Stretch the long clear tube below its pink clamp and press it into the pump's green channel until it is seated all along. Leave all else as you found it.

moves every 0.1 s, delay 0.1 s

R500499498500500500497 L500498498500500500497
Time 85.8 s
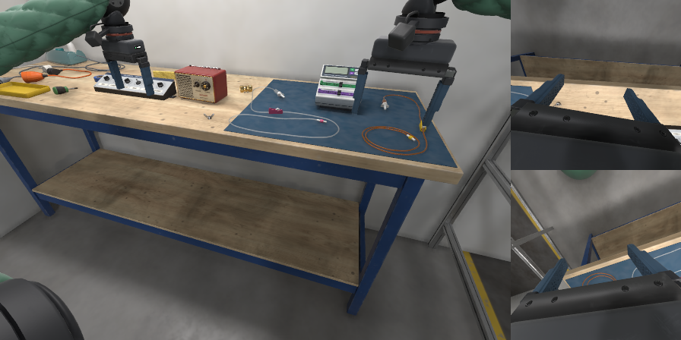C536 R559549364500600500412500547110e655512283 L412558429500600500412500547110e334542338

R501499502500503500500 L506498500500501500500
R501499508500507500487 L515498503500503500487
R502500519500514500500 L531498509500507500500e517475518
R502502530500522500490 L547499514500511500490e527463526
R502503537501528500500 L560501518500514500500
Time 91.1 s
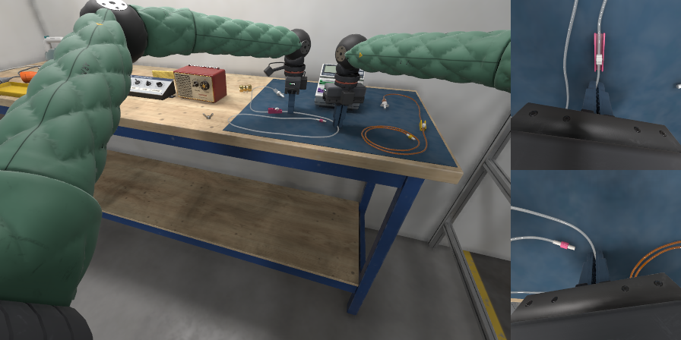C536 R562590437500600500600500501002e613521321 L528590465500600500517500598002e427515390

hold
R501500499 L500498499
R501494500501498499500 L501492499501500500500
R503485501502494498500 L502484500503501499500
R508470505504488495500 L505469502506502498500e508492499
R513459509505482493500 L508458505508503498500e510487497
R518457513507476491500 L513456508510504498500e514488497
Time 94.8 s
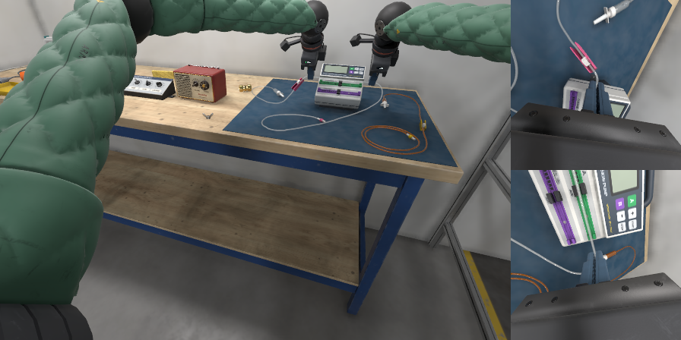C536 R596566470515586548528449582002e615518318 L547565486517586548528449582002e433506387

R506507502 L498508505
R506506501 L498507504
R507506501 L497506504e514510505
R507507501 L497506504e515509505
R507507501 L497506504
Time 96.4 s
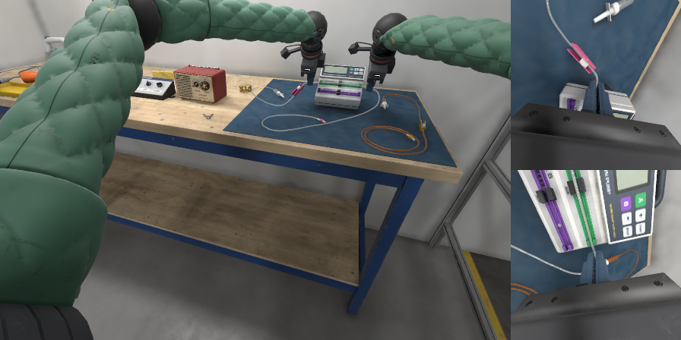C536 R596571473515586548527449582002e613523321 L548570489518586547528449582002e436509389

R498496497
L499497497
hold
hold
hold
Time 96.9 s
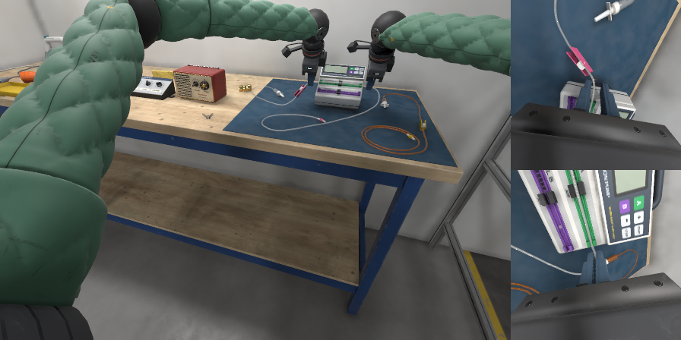C536 R596570472516586548528449582005e613521320 L549570488517586548528450582017e436508388

R499497497 L500496498
R498492494500499499500 L498492495
R497487492499496498500 L494486492
R491482491498487493500 L486479490
R485480493496477487500 L479476491e490495497
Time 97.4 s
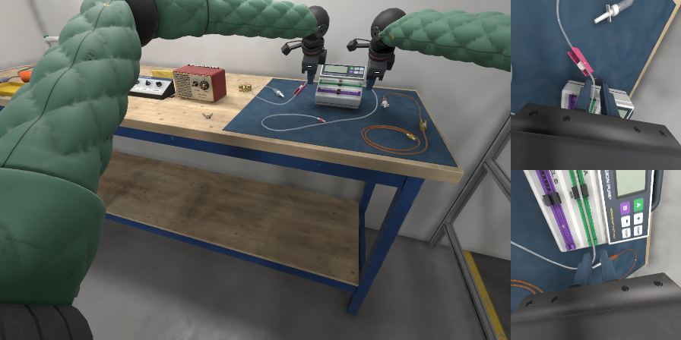C536 R595568471516586548525449583017e613520319 L548567487516586548528450582017e434507387

R479485497494468482500 L476479495
R477492502493463480500 L476485499
R477498506493462479500 L477490502
R478500507493463479500 L480492501
R478499506493461478500 L480491500
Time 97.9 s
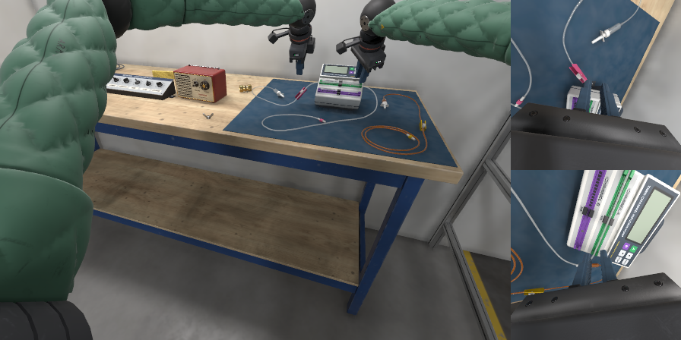C536 R585562472516586548462460584017e609517321 L536559486517586548528450582017e423504384

R477498505493462479500 L481490500
R478501507493462479500 L479489500e494503500
R481505509494467481500 L481490500
R489506507496478488500 L485492500
R495506504498489494500 L490495500
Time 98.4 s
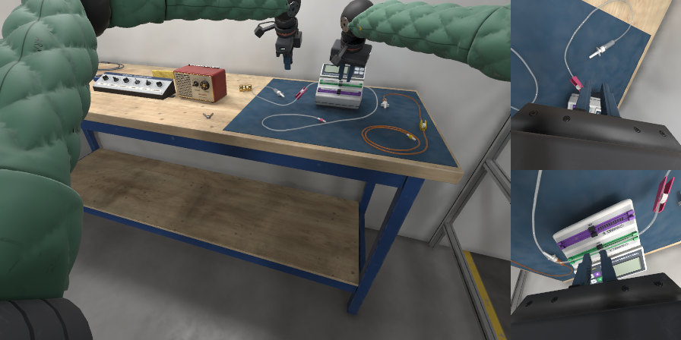C536 R573564476516586548409494541017e599520326 L526555486517586548528450582017e415503382

R501503501 L497496499
hold
hold
hold
R500499498 L499498498
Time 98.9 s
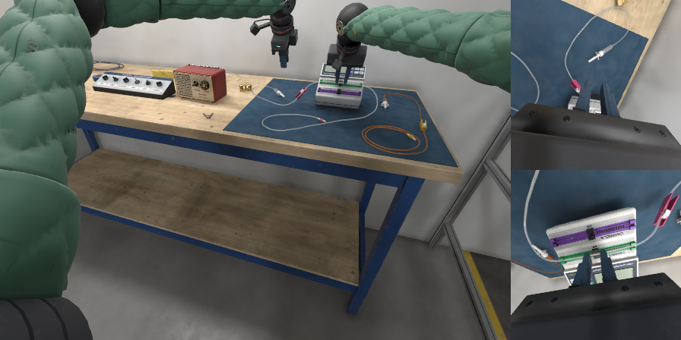C536 R572566478516586548405500532017e597521327 L523554487516586548528450582017e413503382

R501501499
R501503500
R501503501
R501503501
R502503500
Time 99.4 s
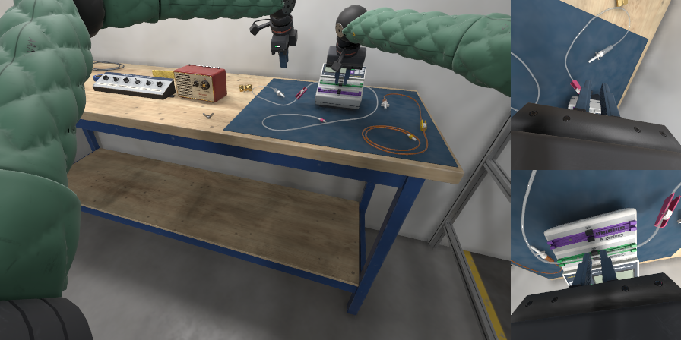C536 R572567479516586548405500532017e596523328 L523554487516586548528450582017e413503382

R502503500
R502502500
hold
hold
R501499499
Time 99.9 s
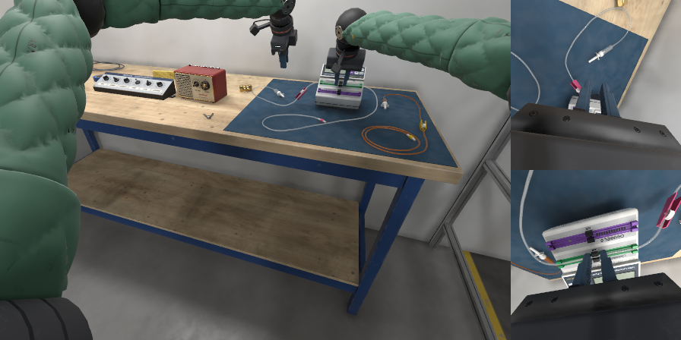C536 R573568479516586548405500532017e595524329 L523553487516586548528450582017e413503382

R501497497
R500495496
R500493495500500500540
R500493495500500500540
R500495496501500500540
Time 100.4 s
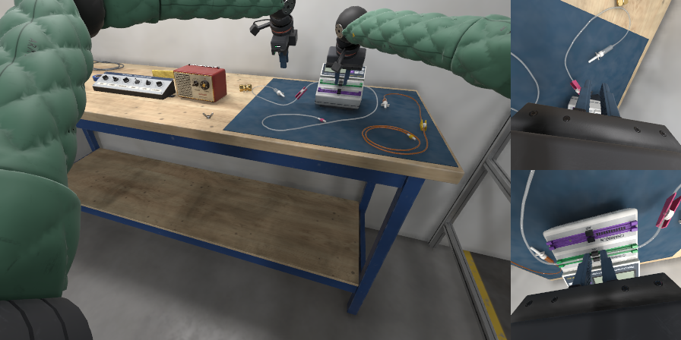C536 R572567478516586548405500532017e596523328 L523554487516586547528450582017e413503381

R500498498501500500540
R500499499500500500540
R500499498500500500540
R500498498500500500520
hold
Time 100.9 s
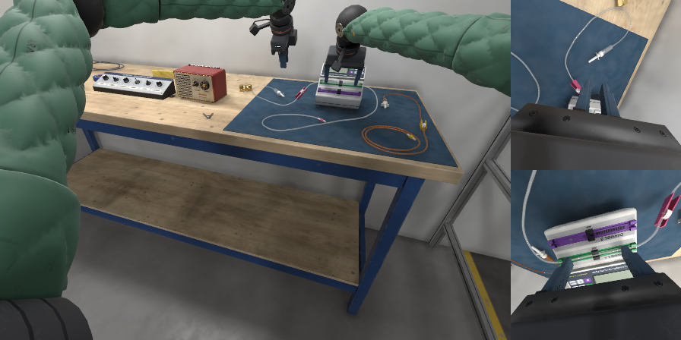C536 R572567478516586548405500532098e596522328 L523554487516586548528450582017e413503382

hold
R501500498
R501501499
R501502500
R501502500
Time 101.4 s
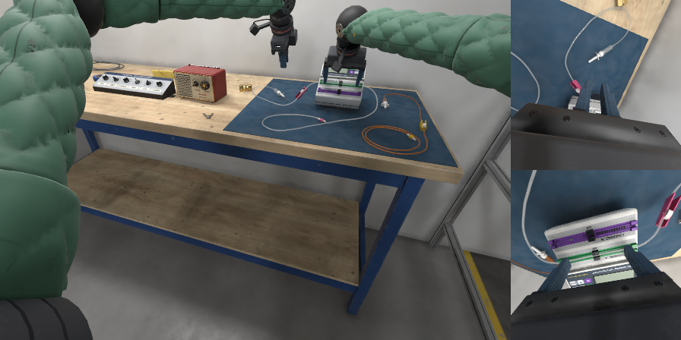C536 R573567479516586548405500532098e596523328 L523554487516586548528450582017e413503382

R501502500
R501501500
hold
R502502500
hold
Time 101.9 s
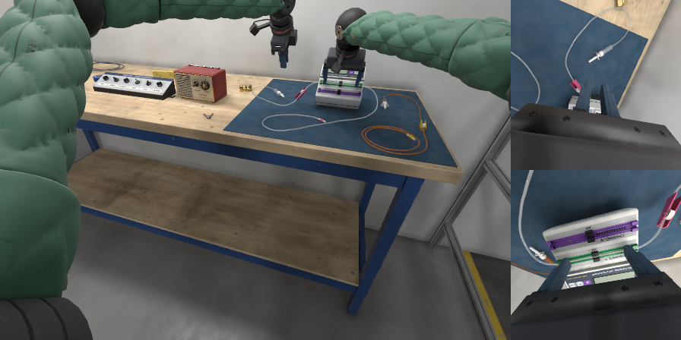C536 R573568479516586548405500532098e595524329 L523553487516586548528450582017e413503382

hold
hold
R500496496
R500488492e494499501
R499475485
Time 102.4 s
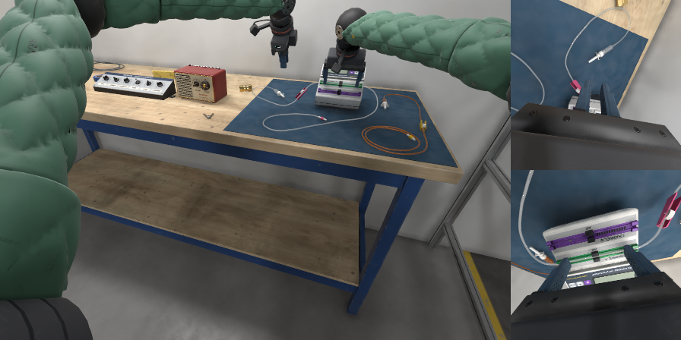C536 R573568479516586548405500532098e596523329 L523554487516586548528450582017e413503382

R499463477
R501458472
R504461473
R504471481
R502482488 L501500500
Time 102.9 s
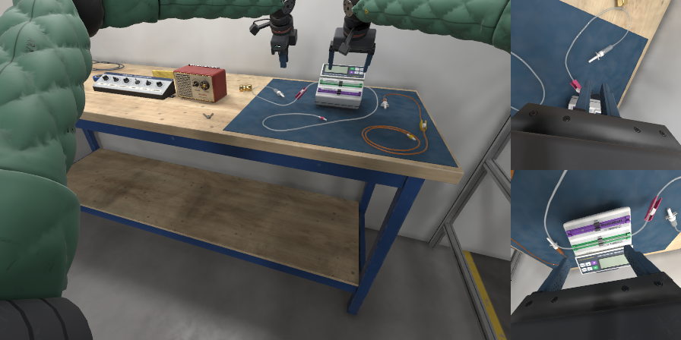C536 R573552469517586548405500532098e605510321 L523553487516586548528450582017e413503382

R501492493
R501496496
L500497498
hold
hold
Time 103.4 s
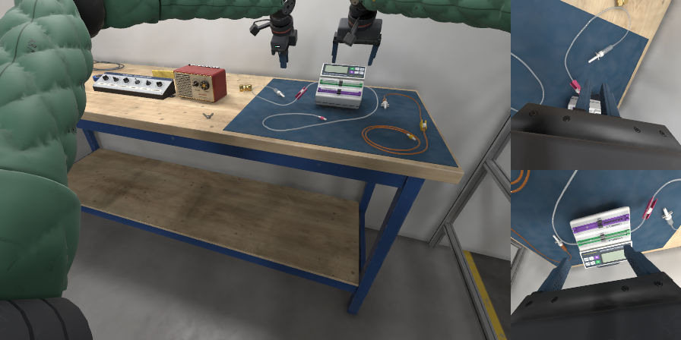C536 R574547466516586548405500532098e606507318 L523554487516586547528450582017e413503382

hold
R500498498
R500497497
L501498498
hold
hold
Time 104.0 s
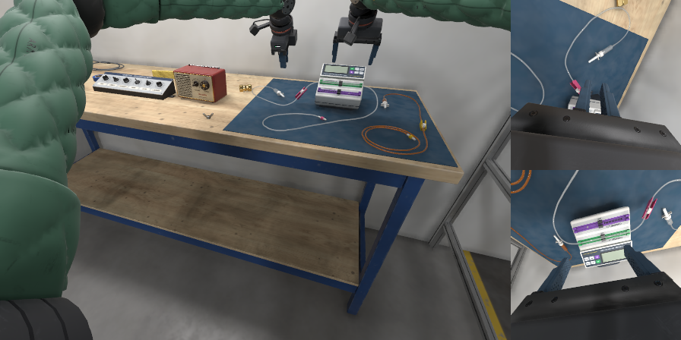C536 R573547465516586548405500532098e607507318 L523554487516586548528450582017e413503382

hold
hold
hold
hold
hold
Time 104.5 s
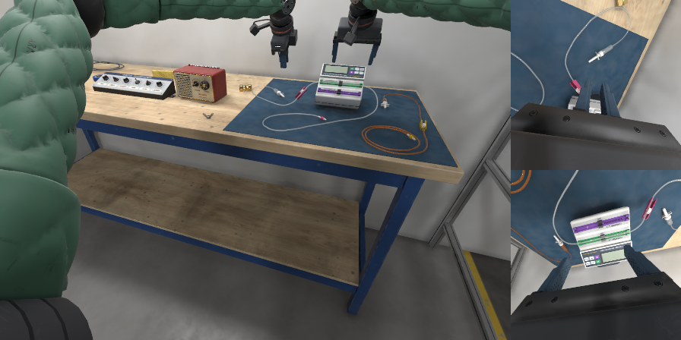C536 R573547465516586548405500532098e607507318 L523554487516586548528450582017e413503382

hold
hold
hold
hold
hold
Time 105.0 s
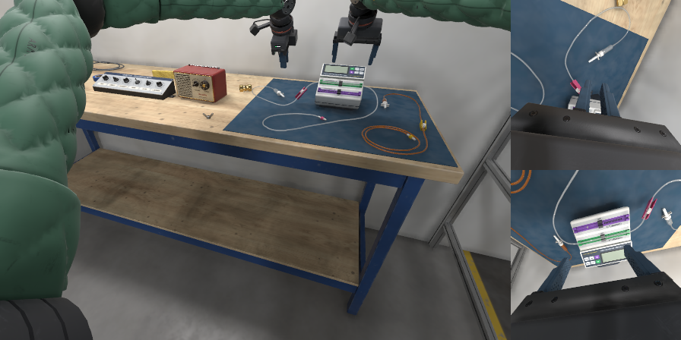C536 R573547465516586548405500532098e607507318 L523554487516586548528450582017e413503382

done
